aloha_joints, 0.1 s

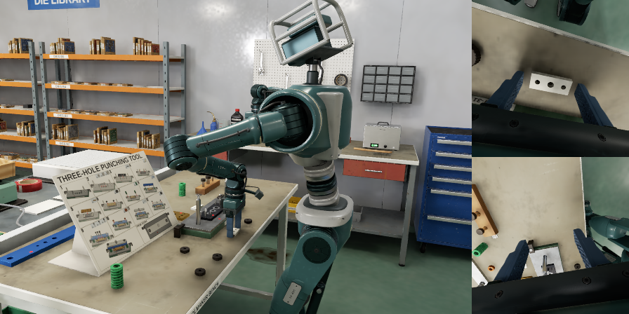R joints 111 85 -100 132 -81 97 -44, 309 -330 267, 0 0 -100, -100 -2 0, 68. L joints 73 27 -118 124 -124 71 -71, 256 84 14, 0 0 -100, -5 100 0, 77. Torso joints 469. Base. Camera -210 1334 561, 34 -92 -21, -94 -35 2
[1.278, 0.478, -2.067, 2.161, -2.166, 1.234, -1.236, 0.70, 1.933, 1.486, -1.746, 2.307, -1.417, 1.687, -0.760, 0.62, 0.469, 0.000, 0.000, 0.000]

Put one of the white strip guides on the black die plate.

[1.278, 0.478, -2.067, 2.161, -2.166, 1.234, -1.236, 0.34, 1.933, 1.486, -1.746, 2.307, -1.417, 1.687, -0.760, 0.62, 0.469, 0.000, 0.000, 0.000]
